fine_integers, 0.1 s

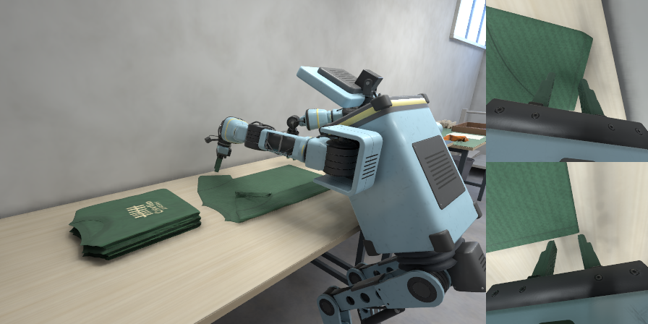R 661 -222 55, -1 0 -100, 100 0 -1, 37. L 740 250 57, 15 23 -96, 85 -53 1, 40. Base. Camera -356 982 484, 74 -61 -29, -63 -78 2
66133,-22186,5470,-22250,-22151,141,3716,73980,24985,5665,-26126,-14517,-3710,4017,0,0,0

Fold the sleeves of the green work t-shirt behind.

66181,-21408,4170,-22312,-22212,2,3716,74568,25558,4438,-25702,-14273,-4583,4017,-1,2,-1
